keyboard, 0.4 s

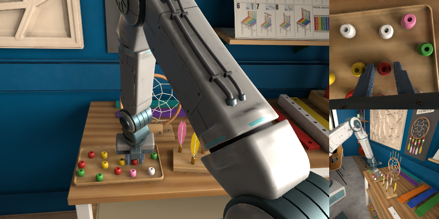R -70 565 688, -5 94 34, 99 1 13, 30. Base. Camera 590, 2 48 88, 100 -5 0

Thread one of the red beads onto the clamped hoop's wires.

> x20
